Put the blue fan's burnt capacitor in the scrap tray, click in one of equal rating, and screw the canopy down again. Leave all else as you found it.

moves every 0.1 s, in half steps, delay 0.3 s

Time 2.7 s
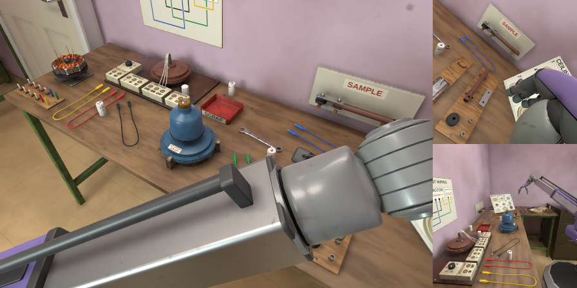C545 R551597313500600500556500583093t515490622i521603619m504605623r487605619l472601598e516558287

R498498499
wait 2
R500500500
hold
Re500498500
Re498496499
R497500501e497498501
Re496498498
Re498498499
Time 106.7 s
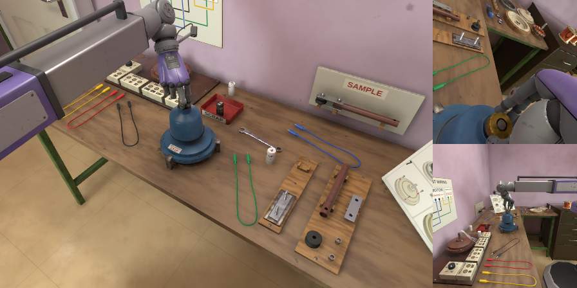C545 R474624419502600502535501406028t516525622i525568624m505568622r492528565l483531556e448574420

R500498496499412497500t499495499i500508499m501507500r500500503l500500502
R500498496499394497500i499508498r500499505l500501506
R500498496499384497500t500498500i499504499m501504500r499502509l500501510
R499498497499382497500i499500500m501500500l500500506
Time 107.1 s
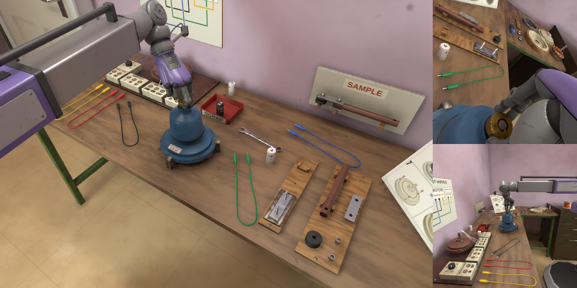C545 R474624419501600502565500424032t515523622i525570624m505571622r492529565l483531556e441574412

R500498496501384498500m500498500l500499506
R500498496501384498500r500501503l500500505
R502496496502382496500r500501503
R501496498502382496500
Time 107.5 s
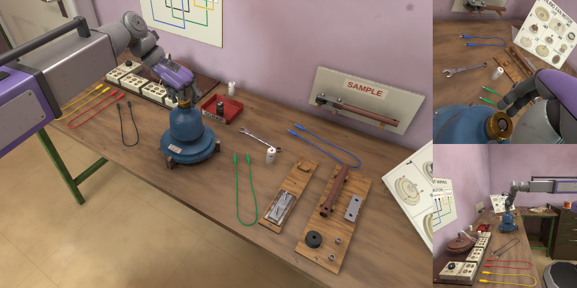C545 R474624419501600501600499495040t515520622i524575623m507575623r491530574l483531565e435575391

R502496496501382498500l500501502
R502498496501384498500
R503498499503384499500
R503496499502384501500l500501501
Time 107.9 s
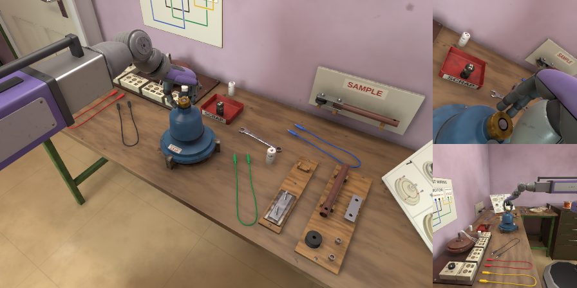C545 R474624419502600500571499571039t515520622i524574623m506574622r491531578l482531569e444575374

R501496498500382500500
R501496498500382500500l500501501
R501498498500382500500
R501498498497382501500
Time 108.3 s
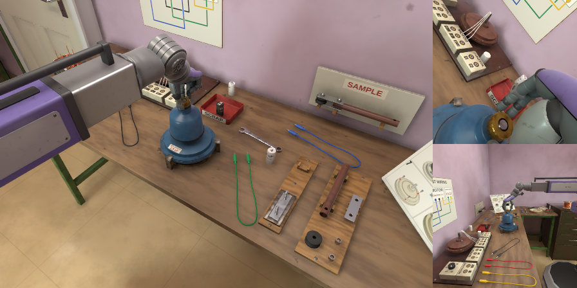C545 R474624419502600501496499600039t515520622i524574623m506574622r491531578l482532569e464574373

R501498498497382501500
R501496498497386501500
R501496498497402501500
R501496498496422500500
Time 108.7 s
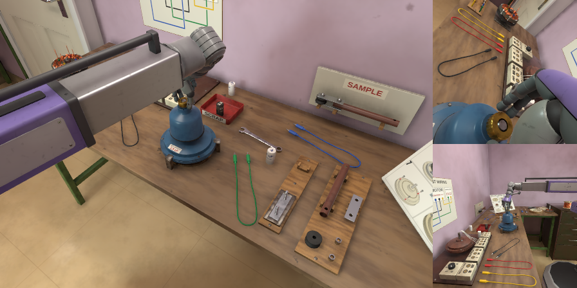C545 R474624419503600502423501564039t515520622i524574623m506574622r491531578l482532570e481574387

R499496497497454501500
R499496497497482501500
hold
hold
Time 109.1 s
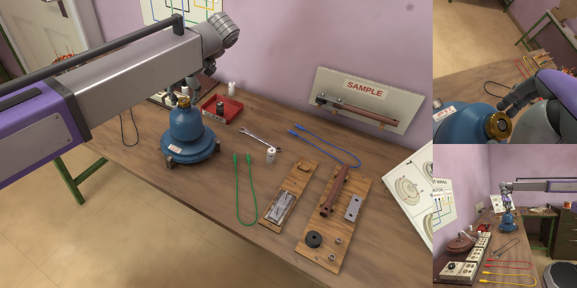C545 R474624419502600502400502505039t515520622i524574623m506574622r491531578l482532570e485574402

R501498498500500500500t500502500i500497500m500499500
Rt500505500i500494500m500496500
Rt500505500i500494500
Rt500505500i500494500m500496501
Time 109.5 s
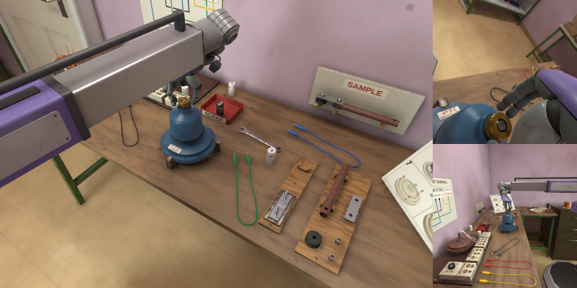C545 R474624419501600502400501501038t515521622i524574623m506574622r491531578l482532570e485574403

R499498497t501500500i500496500m500496501
Ri500499500m500496500
Rt501508498i499495499m500498499
Rt502520494i499489498m500493497r500499496l501500498
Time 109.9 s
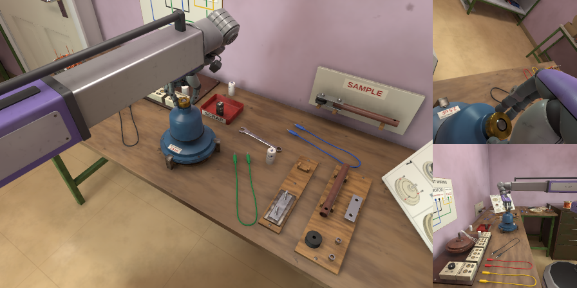C545 R474624419501600502400501501030t515524622i524568623m506569623r491531578l482532570e485574403

Rt503530489i498484496m500488495l501499496
Rt503531488i498483496m499487495r500499496l502499496
R499498497500506500500i497482495m499486494r500499496l502499496
R499498497502536501500t504530488r500499496l502500496
R499498497502568501500t504523492i498486497m500490497r500499496l501499496
R499498497502596501500t504522492i498487497m500491497r500499496l501499496
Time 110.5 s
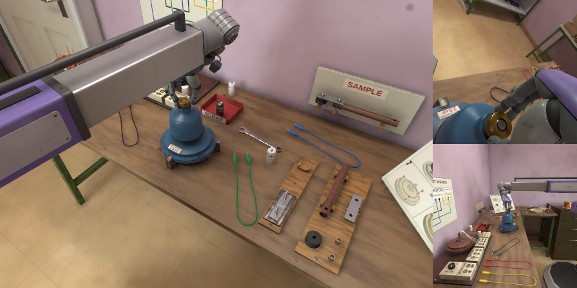C545 R474624419501600502400501502026t514526622i524567623m506567623r492531575l483531566e485574402

R501498498502610501500t504524492i498486497r500499496l500499496
R499498497504616502500t504527490i498484496m500488495r500499496
R499498497504618502500t505529489i497483496m500487495r500499496
R499498497504618502500t505531487i497482495m499486494r500500496l500501499
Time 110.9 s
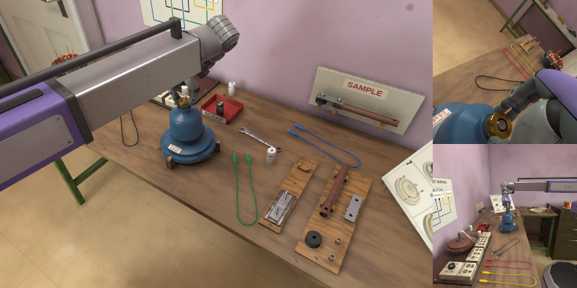C545 R474624419502600501414501551026t514526622i524567623m506567623r492529571l484530561e481574387

R499498497504618500500r500500496l500501499
R499500497504616500500
R499498497504618500500
R499498497502618501500t506530488r500500497
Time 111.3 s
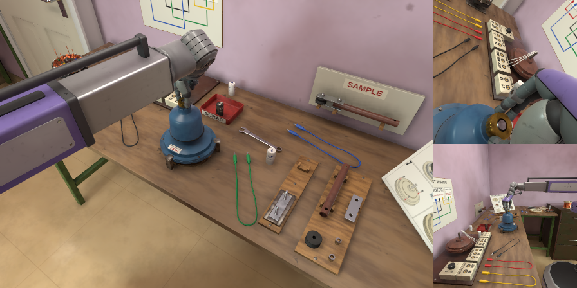C545 R474624419501600501480499598026t513526622i524567623m506567623r492529567l483530558e463574373

R501498498502616501500
R501498498503616499500
R501498498503618499500
R501498498501618498500
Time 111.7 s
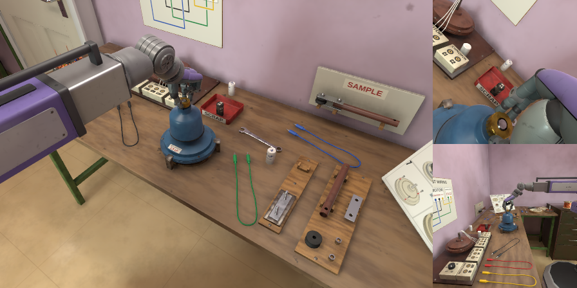C545 R474624419500600501559499581026t514527622i524568623m505568623r492529565l483531557e444575374

R501498498500618500500
R501498498500618500500
R501498498499620502500
R501498498499618502500
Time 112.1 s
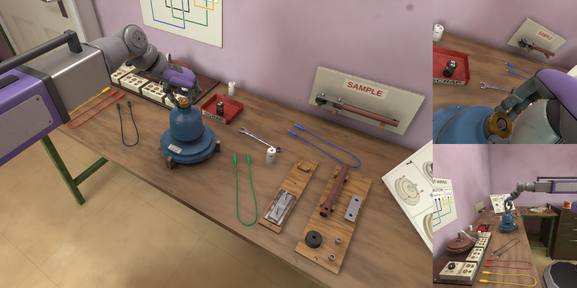C545 R474624419501600503599499511026t515527622i524567623m505567622r492528564l483531557e435575391

R501498498499616502500
R501498498499608502500
R501498498498590504500
R502498496498556504500
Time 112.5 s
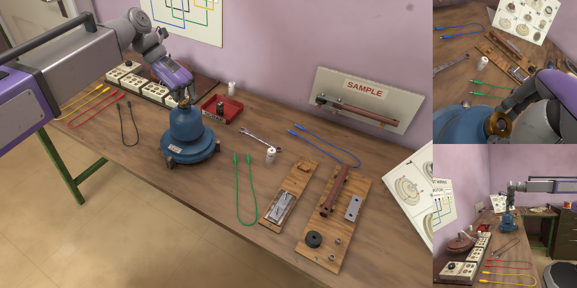C545 R474624419502600503575501434026t515527622i524567623m505567622r492528564l483531557e441574412

hold
Ri498481495m500487496l501500500
Rt504527490i498483496m500489497
R501498498500502500500t504522493i498486497m500492498
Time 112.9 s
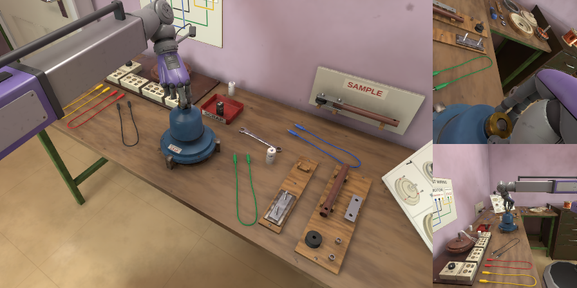C545 R474625419502600502532501405026t514526622i524567623m505567622r492528564l483531557e450574421

Rt504523492i497485496m500491497
R501498498500500500500t504522493m500491497
R499498497500498500500t502512497i499493499m500496499r500500499
R499498497500494500500t500501500i501500500m499500500r500500501
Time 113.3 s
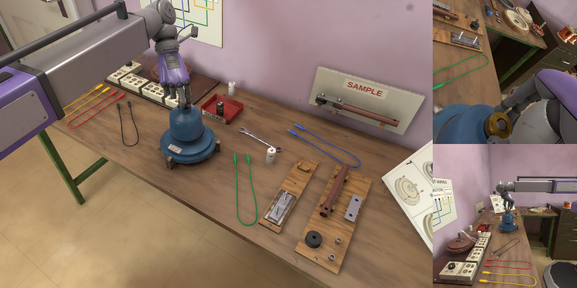C545 R474624419502600502530501405026t514526622i524567623m506567623r492528564l483531556e450574421

R501498498500488500500t500500499i501501500m500501500r499500500
R501498498500482500500t500500499m500501500r500500499
R499498497500468500500t500500499i500501500m500501500r500500499
R500498496501448498500t500499500m500501500
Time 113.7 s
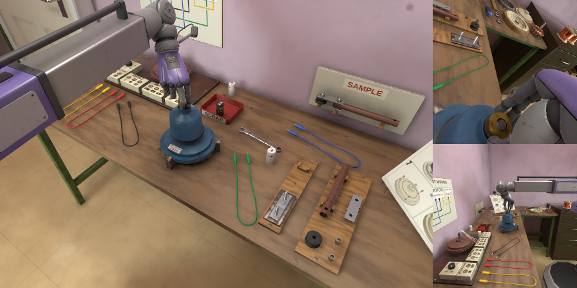C545 R474624419502600502533501406028t515525622i524568624m505568623r492528564l483531556e449574420

R500498496501424498500t500495501i499505500m500505500r500500501l500500501
R501498498499402497500i499506500m501506500r499501506l499500505
R501498498499390497500t500497500l500499507
R500498496499384497500i500502500m501501500r499503507l499501507
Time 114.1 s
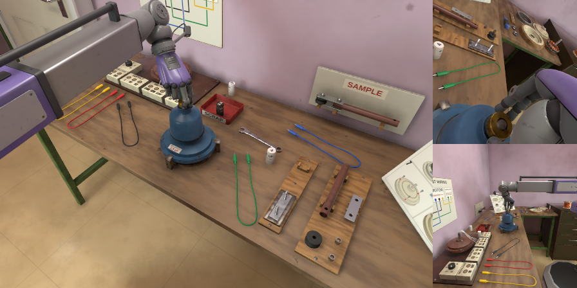C545 R474625419501600502559501419031t515524622i525570623m505569623r492528564l483531556e442574414

R500498496499382497500t500501500r500502507l500501505
R500498496500382496500r500502506l500501503
R499498497502382496500r500501505l500501507
R500498496501382498500i500499500l500501506
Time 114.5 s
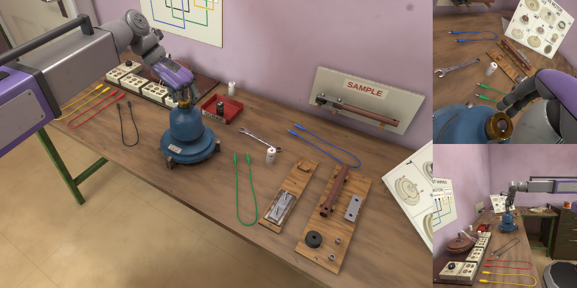C545 R474625419501600501599499484040t515520622i524575623m506574623r492530572l482531563e435575394

R502496496501384498500
R503496497501386498500
R503496499501386498500
R503496499500384500500
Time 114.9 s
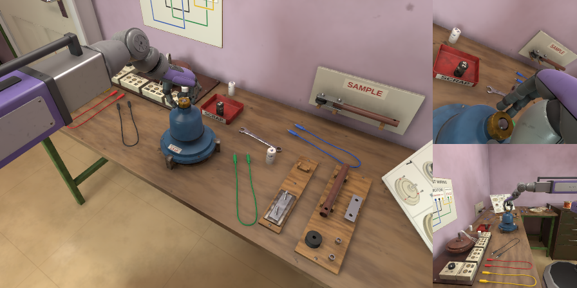C545 R474625419501600500577499563038t515521622i524574623m506574623r492532578l482532569e442575376

R501496498502382501500
R501498498502382501500
R501498498500380500500
R501498498497382501500
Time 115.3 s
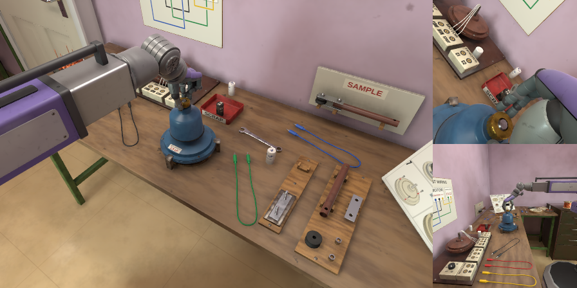C545 R474625419503600500507499600038t515521622i524574623m506574623r492532578l482532570e461574372

R501496498497382501500
R501496498497382501500
R501496498497392501500
R501496498496408500500
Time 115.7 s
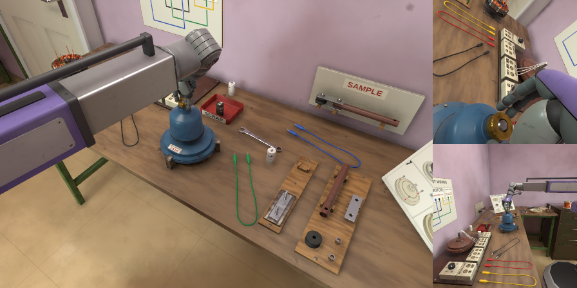C545 R474625419503600502430501572038t515521622i524574623m506574623r492532578l482532570e479574385

R500496500497438501500
R499496497497470501500
R499498497
hold
